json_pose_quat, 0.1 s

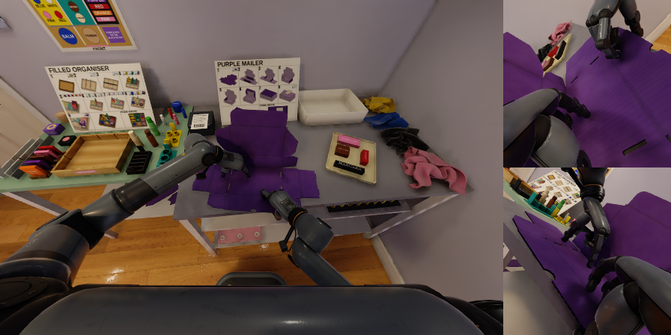R 399 -70 -5, 37 22 -90, 78 45 43, 30, tips 19 14 108, 27 78 109, 6 44 75, -13 40 67. L 526 64 17, 17 -2 -98, -10 99 -4, 64, tips 16 9 123, 28 -99 125, 6 -44 75, -13 -41 67. Base. Head 0 53. Camera 120 0 591, 61 0 -79, 0 -100 0
{"right": {"position": [0.399, -0.070, -0.005], "rotation": [0.106, 0.488, 0.845, 0.191], "gripper": 0.030, "thumb": [0.019, 0.014, 0.108], "index": [0.027, 0.078, 0.109], "middle": [0.006, 0.044, 0.075], "ring": [-0.013, 0.040, 0.067]}, "left": {"position": [0.526, 0.064, 0.017], "rotation": [0.086, -0.049, 0.995, -0.014], "gripper": 0.064, "thumb": [0.016, 0.009, 0.123], "index": [0.028, -0.099, 0.125], "middle": [0.006, -0.044, 0.075], "ring": [-0.013, -0.041, 0.067]}, "base": [0.000, 0.000, 0.000], "head": [0.000, 0.919]}

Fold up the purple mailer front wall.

{"right": {"position": [0.401, -0.070, -0.001], "rotation": [0.107, 0.487, 0.845, 0.192], "gripper": 0.028, "thumb": [0.015, 0.017, 0.107]}, "left": {"position": [0.526, 0.066, 0.004], "rotation": [0.081, -0.049, 0.995, -0.008], "gripper": 0.061, "thumb": [0.017, 0.006, 0.124]}, "base": [0.000, 0.000, -0.001]}
